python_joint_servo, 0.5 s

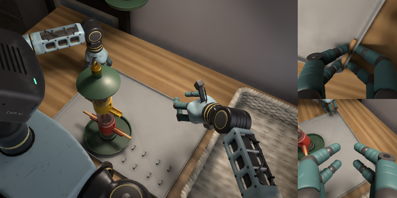R joints 83 82 -87 124 114 -40 56, 462 -167 218, 36 70 -62, 89 -46 -1, 23, tips 18 -20 131, 19 20 131, -19 19 131, -19 -20 131. L joints 59 40 -67 77 66 -87 -32, 543 250 21, 1 0 -100, -42 91 0, 10, tips 16 21 133, 19 -5 128, -19 -18 132, -19 7 129. Torso joints 687. Base. Camera -50 -356 970, 50 31 -81, 54 -84 1
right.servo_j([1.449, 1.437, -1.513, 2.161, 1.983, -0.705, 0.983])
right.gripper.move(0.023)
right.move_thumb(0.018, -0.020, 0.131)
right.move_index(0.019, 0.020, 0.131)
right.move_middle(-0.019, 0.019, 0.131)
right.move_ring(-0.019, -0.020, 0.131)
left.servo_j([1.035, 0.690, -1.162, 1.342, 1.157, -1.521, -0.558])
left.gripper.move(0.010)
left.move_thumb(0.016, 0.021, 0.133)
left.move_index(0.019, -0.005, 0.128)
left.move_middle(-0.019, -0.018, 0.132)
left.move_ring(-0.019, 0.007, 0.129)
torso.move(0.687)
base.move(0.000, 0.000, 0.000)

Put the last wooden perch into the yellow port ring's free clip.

right.servo_j([1.448, 1.429, -1.513, 2.148, 1.988, -0.708, 0.978])
left.servo_j([0.969, 0.615, -1.080, 1.357, 1.076, -1.570, 0.291])
left.gripper.move(0.004)
left.move_thumb(0.019, 0.003, 0.128)
left.move_index(0.019, -0.003, 0.127)
left.move_middle(-0.019, -0.002, 0.126)
left.move_ring(-0.019, 0.001, 0.126)
base.move(0.000, 0.000, -0.001)
